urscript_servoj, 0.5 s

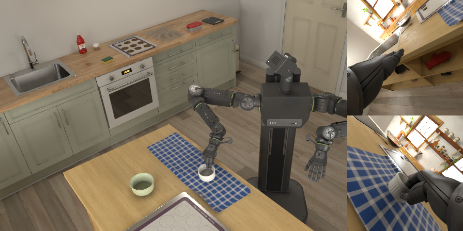R joints 34 103 -47 136 29 -54 86, 444 -408 965, 30 -12 -95, 89 -33 33, 0, tips 11 35 103, 18 48 105, 5 46 106, -8 36 47, -18 35 43. L joints 101 48 -94 121 62 -66 61, 510 98 1009, 8 -3 -100, -94 34 -9, 25, tips 46 -87 62, 23 -121 81, 3 -128 86, -15 -122 82, -34 -103 71. Torso joints 673. Camera 1780 -265 2217, -81 -19 -56, -16 98 -10
servoj([0.5927, 1.7998, -0.8219, 2.3728, 0.5061, -0.9511, 1.5046]) # right
rq_move(255) # right
set_thumb([0.011, 0.035, 0.103]) # right
set_index([0.018, 0.048, 0.105]) # right
set_middle([0.005, 0.046, 0.106]) # right
set_ring([-0.008, 0.036, 0.047]) # right
set_little([-0.018, 0.035, 0.043]) # right
servoj([1.7628, 0.8409, -1.6430, 2.1161, 1.0904, -1.1453, 1.0628]) # left
rq_move(176) # left
set_thumb([0.046, -0.087, 0.062]) # left
set_index([0.023, -0.121, 0.081]) # left
set_middle([0.003, -0.128, 0.086]) # left
set_ring([-0.015, -0.122, 0.082]) # left
set_little([-0.034, -0.103, 0.071]) # left
set_torso([0.673])

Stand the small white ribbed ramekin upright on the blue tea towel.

servoj([0.5902, 1.8128, -0.8366, 2.3771, 0.4922, -0.9390, 1.5201]) # right
set_thumb([0.014, 0.062, 0.088]) # right
set_index([0.017, 0.033, 0.098]) # right
set_middle([0.004, 0.029, 0.094]) # right
set_ring([-0.009, 0.035, 0.047]) # right
set_little([-0.017, 0.034, 0.043]) # right
servoj([1.7629, 0.8416, -1.6430, 2.1173, 1.0896, -1.1456, 1.0635]) # left
rq_move(174) # left
set_thumb([0.047, -0.087, 0.062]) # left
set_index([0.023, -0.120, 0.081]) # left
set_ring([-0.015, -0.121, 0.082]) # left
